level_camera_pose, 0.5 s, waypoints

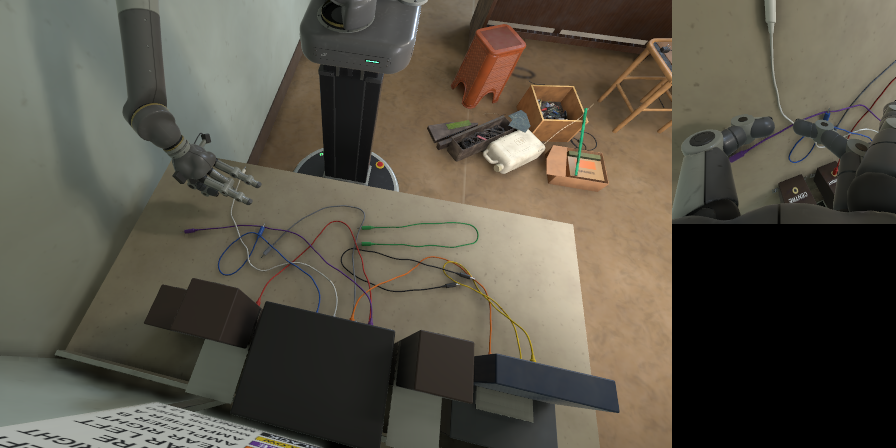R -343 796 482, 32 93 -18, 90 -35 -24, 22, tips 0 -24 158, 30 125 157, 0 22 160, -30 125 157. Base. Camera 863, 0 90 43, 100 0 0
R414699370532593482590465476022t500500500i500500500m500500500r500500500 B500500500

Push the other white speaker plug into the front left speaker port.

R416694375508593465565469431022i500500501r500501500
